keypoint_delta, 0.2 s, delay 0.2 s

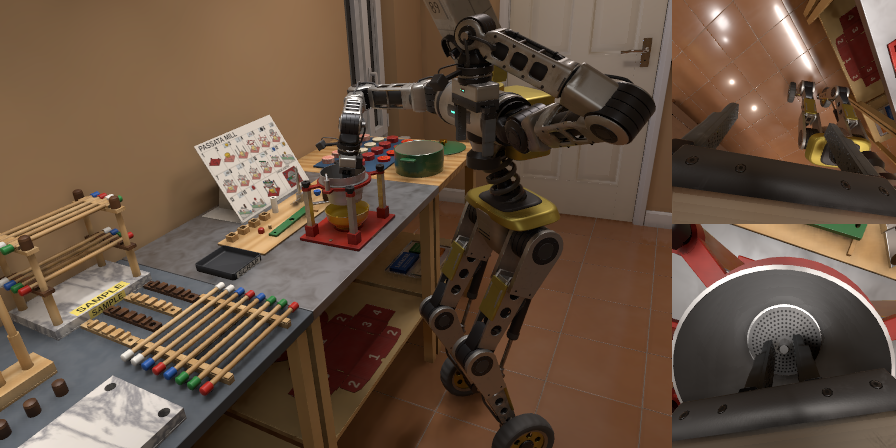R -31 577 1462, -17 99 1, 2 0 100, 24. L 248 319 1008, 0 100 0, -21 0 98, 110. Base. Camera 709, -4 43 90, 100 10 0

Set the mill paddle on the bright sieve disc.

R500493500500500500500501500 L500500500 B500500500
